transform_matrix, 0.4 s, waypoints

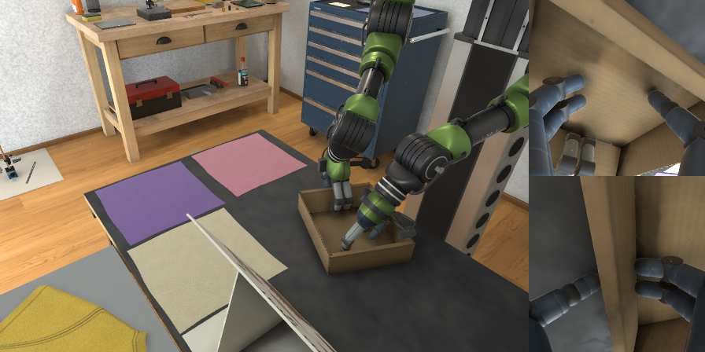R 426 -2 7, 5 13 -99, 32 94 14, 29, tips 0 -23 129, 12 24 131, -12 24 131. L 468 133 21, 1 -26 -97, 99 16 -3, 64, tips 0 41 145, 12 -40 146, -12 -40 146. Base. Camera 962 540 617, -43 -70 -58, -86 51 1
right matrix: -0.947 0.317 0.047 0.426 0.320 0.939 0.127 -0.002 -0.004 0.136 -0.991 0.007; gripper: 0.029; thumb: 0.000 -0.023 0.129; index: 0.012 0.024 0.131; middle: -0.012 0.024 0.131
left matrix: -0.157 0.987 0.012 0.468 0.954 0.155 -0.256 0.133 -0.255 -0.029 -0.966 0.021; gripper: 0.064; thumb: 0.000 0.041 0.145; index: 0.012 -0.040 0.146; middle: -0.012 -0.040 0.146
base: 0.000 0.000 0.000

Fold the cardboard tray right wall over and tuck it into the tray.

right matrix: -0.947 0.317 0.045 0.426 0.321 0.938 0.130 -0.004 -0.001 0.137 -0.991 0.007; gripper: 0.012; thumb: 0.000 -0.011 0.123; index: 0.012 0.014 0.127; middle: -0.012 0.014 0.127
left matrix: -0.143 0.989 0.036 0.464 0.956 0.148 -0.255 0.135 -0.257 -0.002 -0.966 0.009; thumb: 0.000 0.041 0.146; index: 0.012 -0.038 0.148
